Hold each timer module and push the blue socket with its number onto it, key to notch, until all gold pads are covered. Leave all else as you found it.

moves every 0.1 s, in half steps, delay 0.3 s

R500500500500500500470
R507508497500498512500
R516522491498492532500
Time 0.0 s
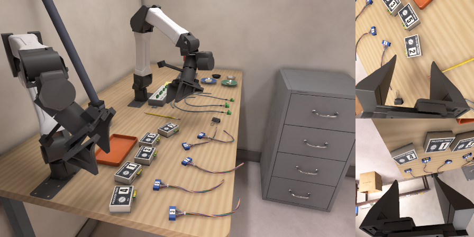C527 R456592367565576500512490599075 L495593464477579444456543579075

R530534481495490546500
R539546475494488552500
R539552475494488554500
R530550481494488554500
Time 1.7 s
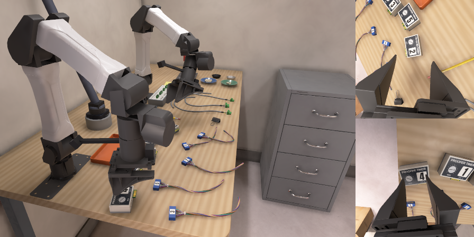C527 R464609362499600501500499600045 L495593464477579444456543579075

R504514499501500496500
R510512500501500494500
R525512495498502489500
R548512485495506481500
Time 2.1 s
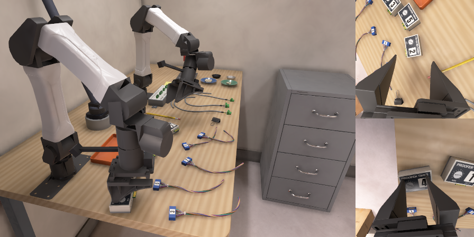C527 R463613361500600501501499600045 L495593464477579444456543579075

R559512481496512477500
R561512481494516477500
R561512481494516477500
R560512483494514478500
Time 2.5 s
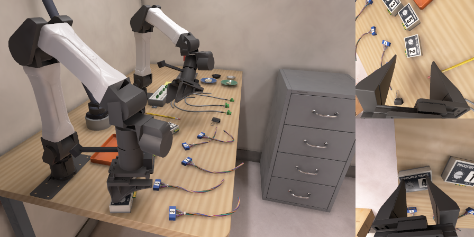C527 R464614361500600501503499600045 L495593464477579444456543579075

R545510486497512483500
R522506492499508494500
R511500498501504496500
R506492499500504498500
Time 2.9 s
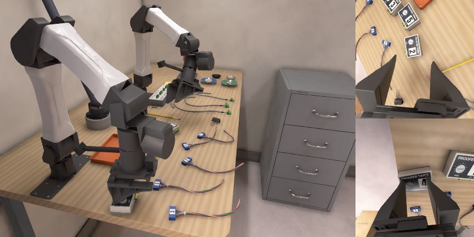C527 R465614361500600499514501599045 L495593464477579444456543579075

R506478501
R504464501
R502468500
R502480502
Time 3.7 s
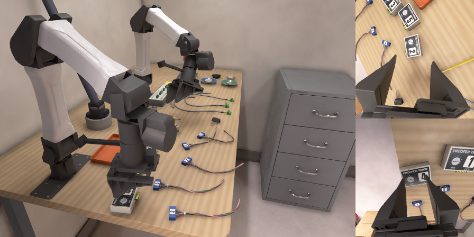C527 R465608361500600501514499599045 L495593464477579444456543579075

R551506491503496505500 L479512470508546457460
R574506484503494507500 L471518450511562443460
R592504479501494506500 L465520436510566437500
R602504477501496506500 L460522429510568437500
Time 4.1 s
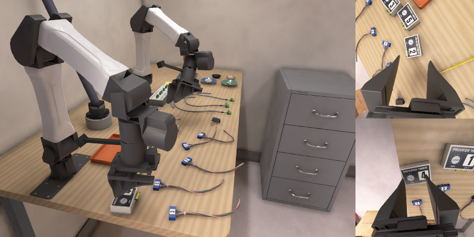C527 R467608360500600501513499599045 L494593463477581445462544581051

R604506477500496508500 L457524427510568437500
R592506479500494508500 L457524425508568436500
R577510482500494510500 L456522422508568436500
R553514488500494510500 L456520422508568438500
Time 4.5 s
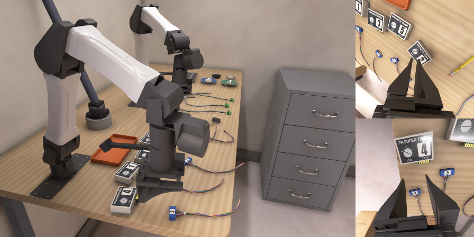C527 R486609356496600502509498600045 L487597451492591459521542588011

R532518490500494508500 L456520420508568436500
R515514495 L456522422508566436500
L453524424508566434500
L455522426506564434500
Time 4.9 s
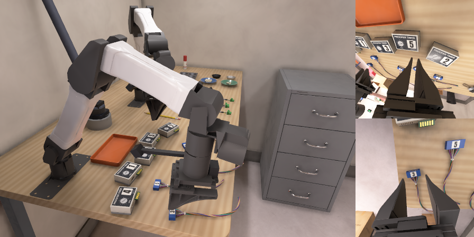C527 R499611353490600502506498600045 L478601437513592463569519570011

L458518429507564432500
L465514436507562430500
L471512448507560428500
L479514461505558428500
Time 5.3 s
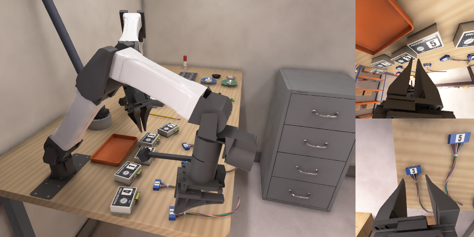C527 R500612353490599503505498600045 L471605424531586458591486539011

L486516475505552430500
L492512486503534452500
L497504493501516476500
hold
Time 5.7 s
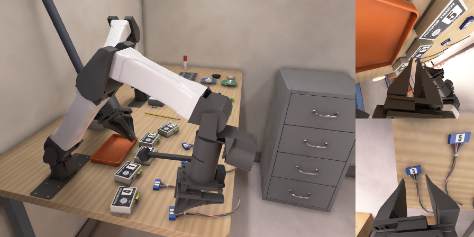C527 R500612353490599503505498600045 L465607414548569446583445502011

hold
R494516497
R491530496498500502500
R487536495
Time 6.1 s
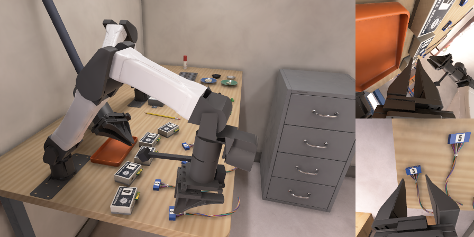C527 R500612353490599503505498600045 L464608413552559439569428490011

R489534492498500502500
R493526493
R497518495
R498512498
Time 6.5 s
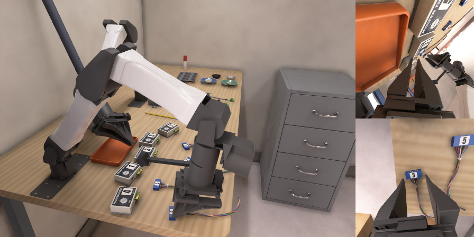C527 R499616352489599502505498600045 L464608413552559439569428490011

hold
R498506500498498502496
hold
R498506498500498502460
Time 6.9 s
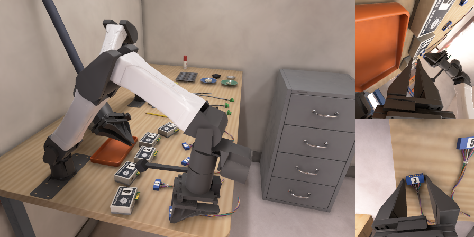C527 R498619352489599502505499600045 L464608413552559439569428490011

R499506496500500502460
hold
hold
hold
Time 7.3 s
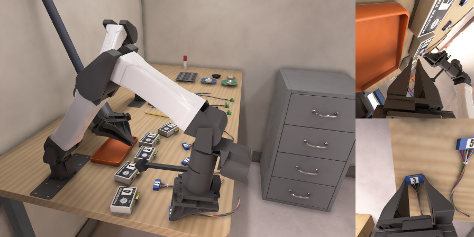C527 R498619352488599502505499600034 L464608413552559439569428490011

hold
R500480500 L519506495502498500500
R498454510500502502500 L532514492
R498446540500506502500 L532520492502498500500
R498456575500508500500 L522522492
R497474603500510500500 L515520495
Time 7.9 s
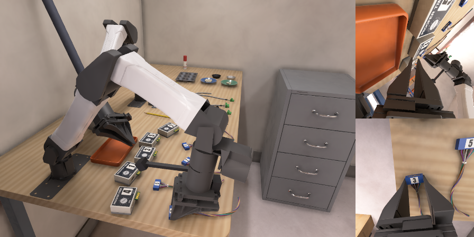C527 R498618352488599502505499600034 L466609412553560439569429490011

R491488614500510500500 L507518497502500500500
R490496620500510500500 L500516500504502503500
R491498622500508500500 L493518503505502505500
R491500624500508500500 L490526508509504506500
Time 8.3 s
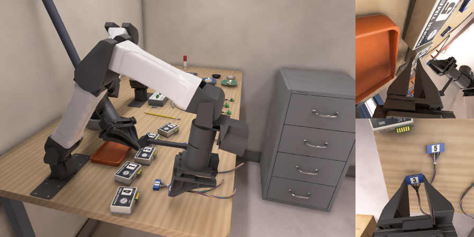C527 R498611366487599502510499599034 L470612411553560440569428490011

R489500624500510500500 L487532514513504508500
R487500624500510500500 L489532514
R484502617500510500500
R475518589500508500500
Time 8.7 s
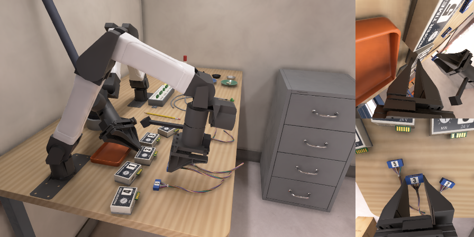C527 R496611389487599503515499599034 L470613411553561441569429489011

R467534557502508500500
R468534529502506500500
R475522516
R486510508
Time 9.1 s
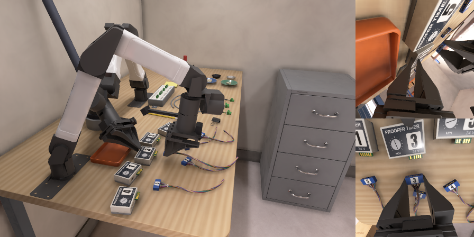C527 R491614409487599503521499598034 L470614411553561441569429489011

hold
R498500502
hold
R500498502500502498500
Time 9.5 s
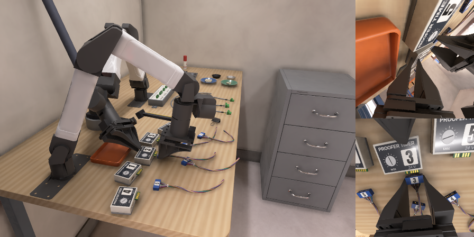C527 R488617411487599504522499598034 L470614411553561441569429489011

R498498500502506498500
R494498497504506499500
R494498501
R493496505502502500500
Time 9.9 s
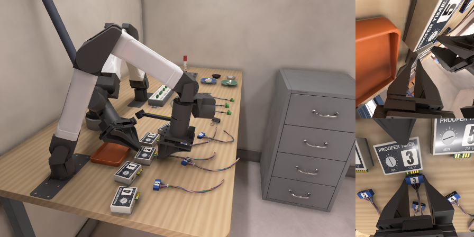C527 R488617410488599504523499597034 L470614411553561441569429489011

R478494506502502509500 L493530515511502506500
R464490505501502514500 L497528516513500505500
R465490504501500514500 L497528516
hold
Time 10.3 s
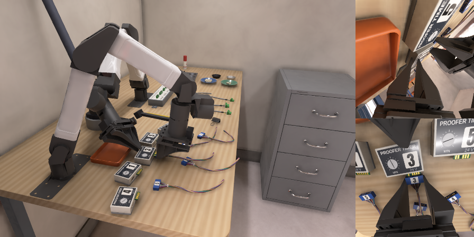C527 R486616411487599506525498597034 L470614411554560441569428489011

hold
R436482502503502529500 L510524520513498498500
R404474502502502545500 L523518527516492491500
R373460505503502560500 L536514533517488485500
R346444506504504574500 L547508539518486481500
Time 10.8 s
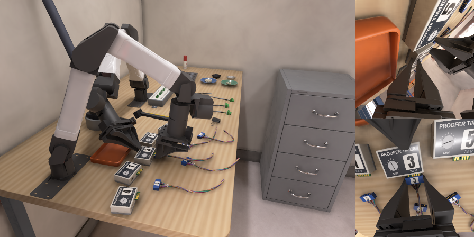C527 R486616411486599506524498597034 L470614411555561442568428489011

R326422506504506586500 L559502546517482477500
R309404507504506596500 L568498551520480471500
R307400506505506601500 L569498554520480471500
R311402507504506598500 L566498551
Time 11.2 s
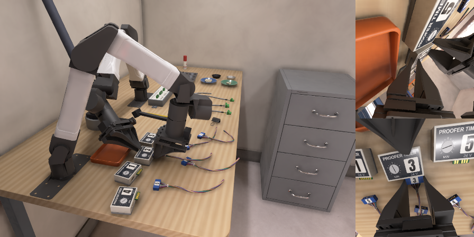C527 R482617411483598506525498597034 L472614412557560444567426490011

R334418505504504586500 L553502545521484477500
R359434504503504572500 L540506538519488483500
R388450501501502557500 L531510532516492489500
R414466500502502543500 L520516526515496495500
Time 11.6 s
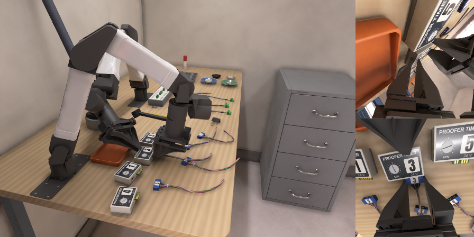C527 R482617411483598506525498597034 L472614412558559443566426490012

R441476499501500529500 L508522522514500501500
R464488497499500514500 L499524516513502505500
R493498497498500502500 L492526513511504508500
R517504497498496491500 L486526508508506510500
R518504503498486491500 L489522506506506509500
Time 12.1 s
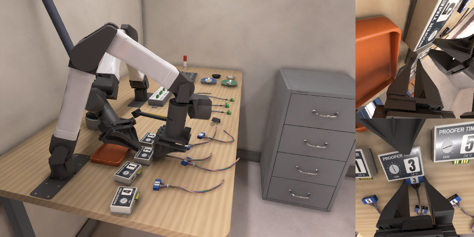C527 R484616411485599506525498597034 L471614412556560443567427490011

R513502508499474494500 L491520506
R508500514498468498500 L491520506507504507500
R506502513500466498500
R506502509500476498500
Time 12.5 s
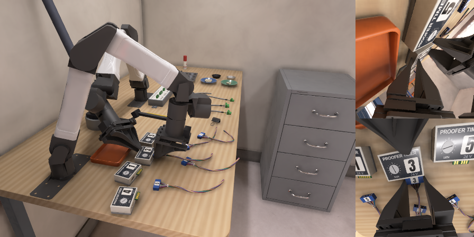C527 R485617411488599505520498598034 L471613411555560442568427489011

hold
hold
hold
R504502499498498498511 L495508503503502505508
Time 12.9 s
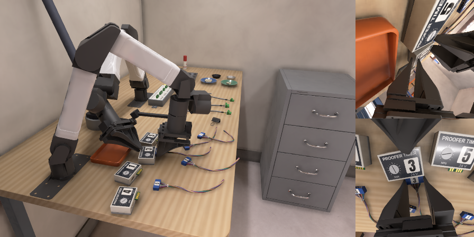C527 R485617413487599503503497600034 L471613411556560442567427489011

R504498499 L500496500502502502500
R507478495500496498500 L496484499504512503500
R516460493500494500500 L488470500507526507500
R544460484500488500500 L478454500509544508500
R577474480500482500500 L468446496509556508500
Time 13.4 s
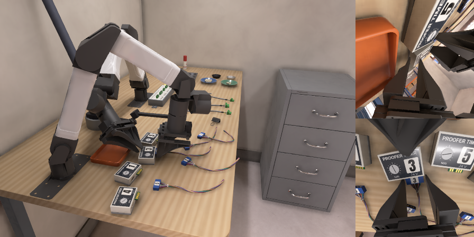C527 R486616413488599503503498600045 L471613411556559442567427490019

R595490492500480500500 L463442491507562505500
R597496514500478500500 L464444485503564505492
R589500537498480502500 L468454486498564502500
R577502555498478502500 L474462489492564499500
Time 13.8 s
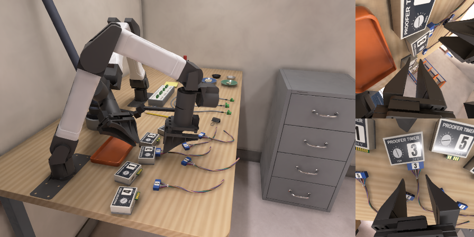C527 R496610411488599502495497600045 L467604410535564432564431468019

R544508559498478502500 L477474492489562496500
R508512552498476502500 L479484492485558495500
R485512536498476502500 L485492495489540496500
R476508522498478500500
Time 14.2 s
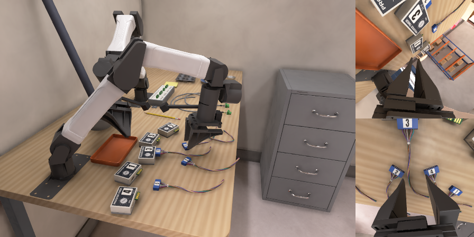C527 R512610419489599501482497598045 L461596408504563422547430446011

hold
R491500502 L500496500
R500500500500498498500
hold
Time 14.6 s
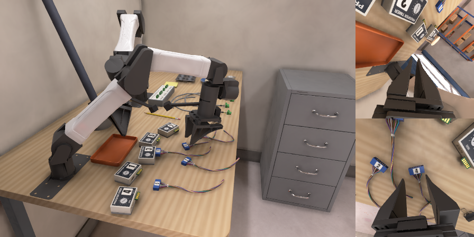C527 R510612425488599498469498595045 L459595407488559420533426441011

R502500498
R501510496
R501522496500500498500
R500526498502500498500
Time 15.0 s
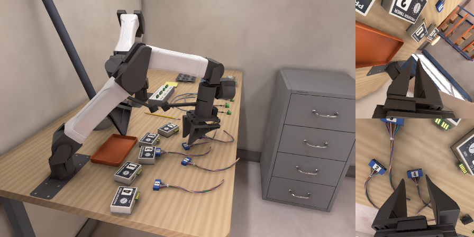C527 R509612426488599498468498595045 L459595407488559420533426441011

R502524500
R502520502
R504518501
R502514500
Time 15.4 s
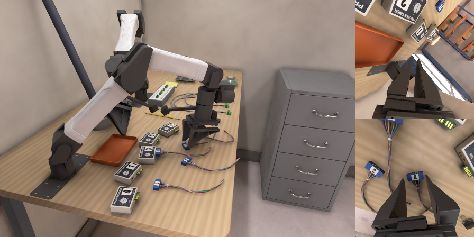C527 R509617425489599499468497595045 L459595407488559420533426441011

hold
R500504500
R500502500502498502496
hold
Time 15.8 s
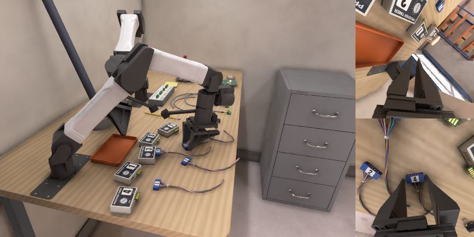C527 R509619426489599499468497595045 L459595407488559420533426441011

hold
R502502500500500500500
R502502500500500500460
hold
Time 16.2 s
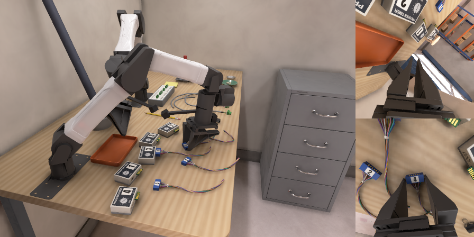C527 R509619426488599499468497595041 L459595407488559420533426441011

hold
hold
R500504500
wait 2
R498496498500510500500
R497492495500520500500
R495492493500534500500
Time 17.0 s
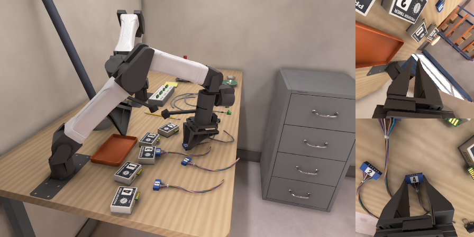C527 R509619426489599499468497595034 L459595407488559420533426441011

R493494493500542500500
R493496493500546500500
R491498492500548500500
R491498492500548500500
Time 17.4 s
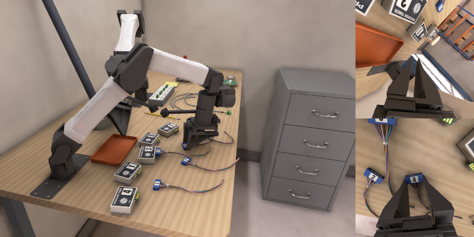C527 R508618424488599501485498599034 L459595407488559420533426441011

R489498492500550500500
R491498492500550500500
R491494492500546500500
R493470493
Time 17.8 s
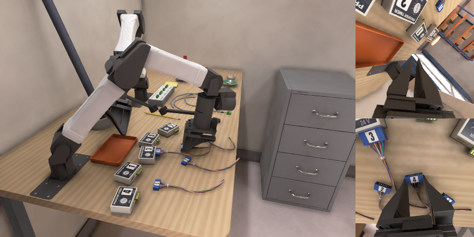C527 R506618423488599504516498599034 L459595407488559420533426441011

R494444489
R487446459502498500500
R479464427502494500500
R468484402500490500500
